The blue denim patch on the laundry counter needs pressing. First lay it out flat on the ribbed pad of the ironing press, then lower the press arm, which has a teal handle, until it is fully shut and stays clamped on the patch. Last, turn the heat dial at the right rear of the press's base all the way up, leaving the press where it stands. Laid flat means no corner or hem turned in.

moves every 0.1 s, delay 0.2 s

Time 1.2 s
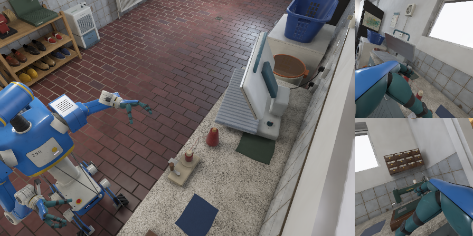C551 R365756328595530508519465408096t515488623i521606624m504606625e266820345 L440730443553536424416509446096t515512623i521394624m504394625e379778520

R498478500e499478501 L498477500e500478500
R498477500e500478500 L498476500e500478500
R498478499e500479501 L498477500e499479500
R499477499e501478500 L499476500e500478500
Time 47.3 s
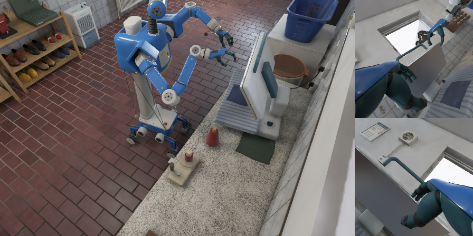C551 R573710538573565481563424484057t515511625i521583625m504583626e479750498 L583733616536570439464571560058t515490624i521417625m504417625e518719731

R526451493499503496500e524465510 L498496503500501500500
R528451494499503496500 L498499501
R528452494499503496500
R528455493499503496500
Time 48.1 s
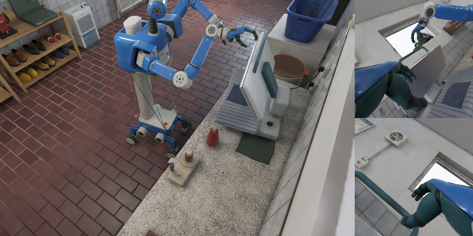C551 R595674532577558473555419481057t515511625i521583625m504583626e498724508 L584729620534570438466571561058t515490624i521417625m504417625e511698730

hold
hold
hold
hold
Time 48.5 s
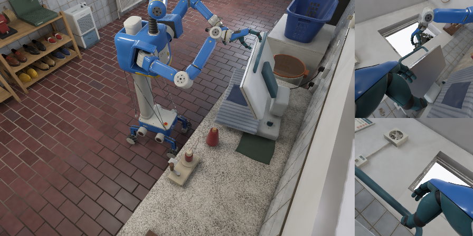C551 R599677530577558473554418481057t515511625i521583625m504583626e499724509 L584729620534570438466571561058t515490624i521417625m504417625e511698730

hold
hold
R498499498
hold
R497499499
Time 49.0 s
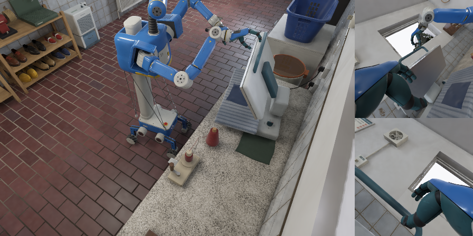C551 R599676531577557473554418481057t515511625i521583625m504583626e499724509 L584729620534570438466571561058t515490624i521417625m504417625e512698730

hold
hold
R500500498i500499500m500499500
R507505496t500504500i500495500m500495500
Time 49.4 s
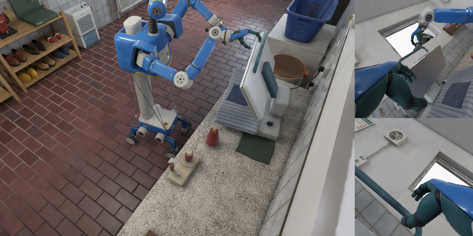C551 R599677530577557473554418481057t515511625i521583625m504583626e499725509 L584729620534570438466571561058t515490624i521417625m504417625e512698730

R516511493
R521514491t500504500i500495500m500495500
R522515489t500504500i500495500m500494500
R520514491t500504500i500495500m500494500e503502504
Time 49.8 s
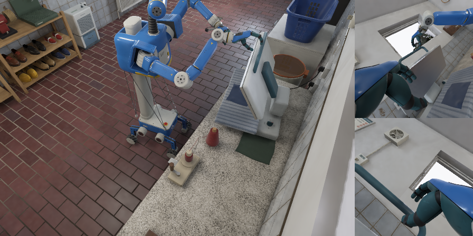C551 R604680529577558473554418481050t515514625i521579625m504579626e499726510 L583729620534570438466571561058t515490624i521417625m504417625e511698730

R516512492t500504500i500495500m500494500
R508505495500499499500t500504500i500495500m500494500
R502501498t500505500i500495500m500494500
Rt500505500i500495500m500494500
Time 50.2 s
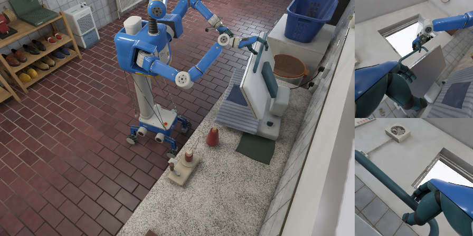C551 R612686525577558473554418481039t516518625i521573625m504571626e500727512 L584729620534570438466571561058t515490624i521417625m504417625e512698730

R496499500t500505500i500495500m500494500
R490504503t499505500i500495500m500494500
R483509505t499506500i500495500m500494500
R479512507t500506500i500495500m500494500
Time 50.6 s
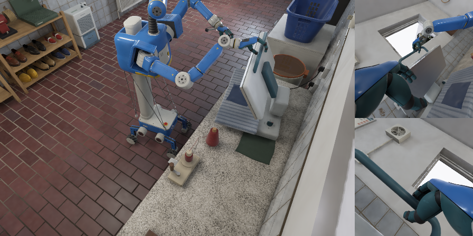C551 R612686526578557474554418481026t516524625i521567625m504564626e500727512 L584729620534570438466571561058t515490624i521417625m504417625e512698730

R477514508t500506500i500498500m500498499
R475517509t500506499i500498499
R472521510t500506500
R467528513t500505500
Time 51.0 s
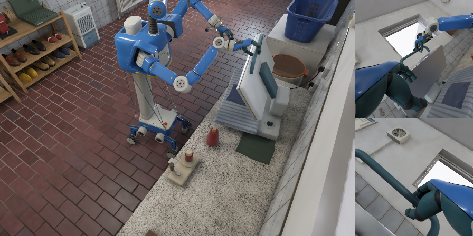C551 R605692529578557474554418482018t515531625i521567626m504561626e497733509 L584729620534570438466571561058t515490624i521417625m504417625e512698730

R463534514t500504500e481529491
R462540515t500505500i500498500e478531491
R464542514t500505500
R466545514t500505500
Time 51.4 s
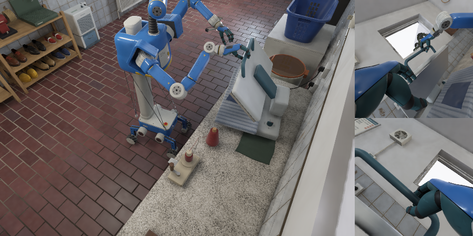C551 R592703534578557474554418481013t515537625i521568626m504562626e491744505 L584729620534570438466571561058t515490624i521417625m504417625e512698730

R469546513t500502499i500495499m500498499
R472549512t501508496i500489497m500495498e474533500
R475551510t502516492i499484495m500492497e471532500
R477551509t502521490i499482494m501491496e470531502
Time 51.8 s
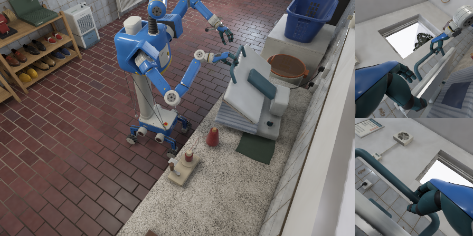C551 R579722539578557474554418481008t516542624i521568626m504561626e481757503 L583729620534570438466571561058t515490624i521417625m504417625e512698730

R479552508t502516492e470531505
R483549507t501513494m500497499e471527505
R486545506i500486496e474523506
R489539504e478518506
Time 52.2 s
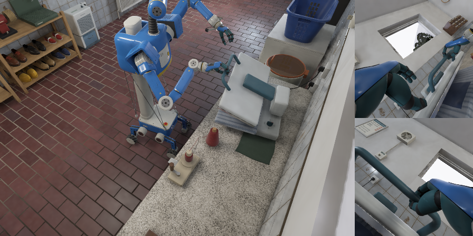C551 R571742543578557474554418481000t517551620i521562624m505555623e469770504 L584729620534570438466571561058t515490624i521417625m504417625e511698730

R492535504m500497499e481515506
R494525503
R496517502
R497513502
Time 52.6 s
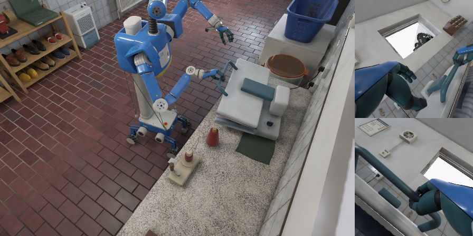C551 R567757544578557474554418481000t516551620i521562624m504555623e460778506 L583729620534570438466571561058t515490624i521417625m504417625e512698730

R497512502i499486495
R497512501
R498511501
R498509501
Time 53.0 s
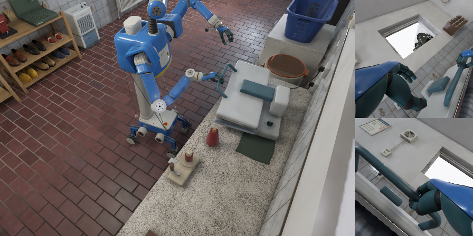C551 R567763544578557474554418481000t516551620i521561624m504554623e456780507 L583729620534570438466571561058t515490624i521417625m504417625e512698730

R498509501m501497499
R498508501
R498507501t502514493i499488496
R497506501e498500500
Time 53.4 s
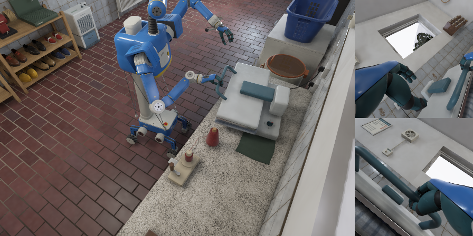C551 R566768544578557474554418481000t516550621i521559623m504553623e454782508 L583729620534570438466571561058t515490624i521417625m504417625e512698730

R497506501i499490497
R498505501i499489496
Ri499488495
Ri500487495m500497498
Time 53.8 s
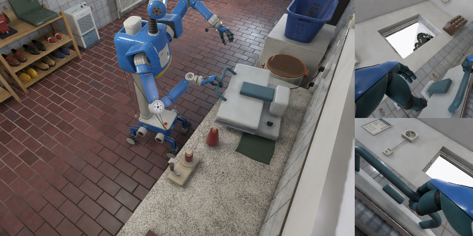C551 R566771544578557474554418481000t516551621i521560624m505553623e453783509 L583729620534570438466571561058t515490624i521417625m504417625e512698730

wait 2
R497500501t501506497i499493498m500498499
R497499502t499500500i499500500m500500501
R497498502t500498500i499502500m500502500
R497497502t500496500i500503500m500504500
R496496501t499484502i500511500m500511500
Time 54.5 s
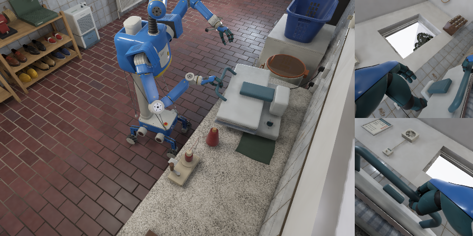C551 R566771545578557474554418481000t516551620i521562624m505554623e452783509 L584729620534570438466571561058t515490624i521417625m504417625e512698730

R495495501t499471503i500521501m500514501
R491493501t499473503i500516501m500516502
R487489503t500484502i500504501
R483485503i500494500
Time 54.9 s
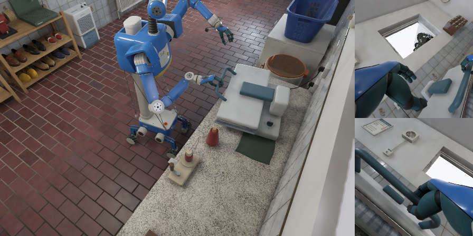C551 R565770545578557474554418481019t516535623i521574625m505564624e452783509 L583729620534570438466571561058t515490624i521417625m504417625e512698730

R482480503t500498500
R485470497m499501500e504490490
R492462490e511483486
R505461480e514478483
